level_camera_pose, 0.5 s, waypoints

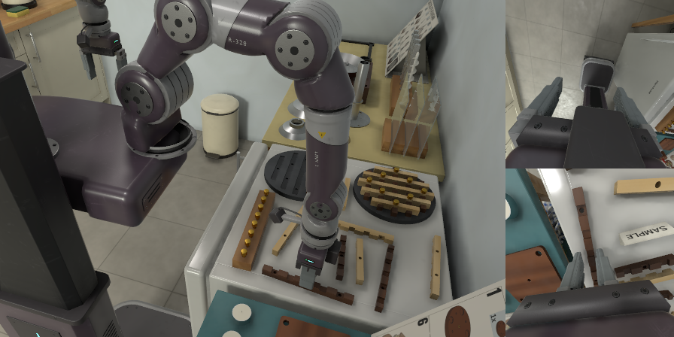R 138 664 484, -1 100 1, 37 0 93, 24. L -395 472 1005, 0 100 0, 96 0 -27, 94. Base. Camera 704, 2 62 79, 100 -3 0
R535666371499600501537500593024 L401618501500600500596500473094 B500500500

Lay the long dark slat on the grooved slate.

R535671371500600500537500593024
